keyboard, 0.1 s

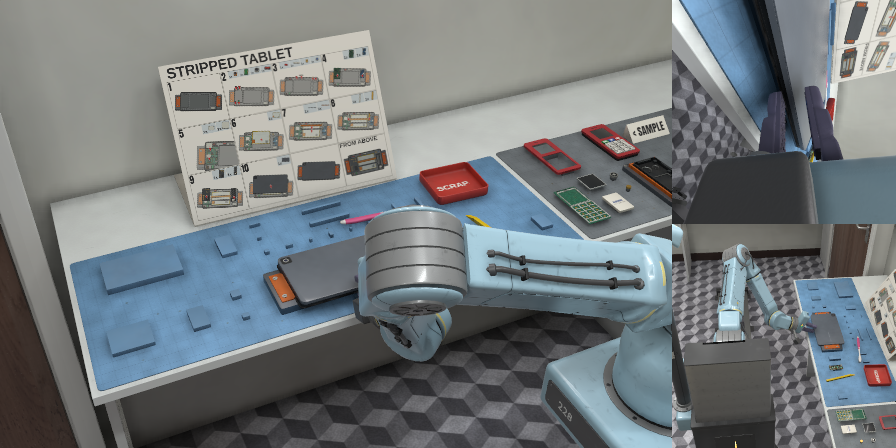R 31 855 947, -35 42 84, -17 -91 39, 18. Base. Camera 877, -1 60 80, 100 2 0

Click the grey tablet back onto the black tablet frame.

-
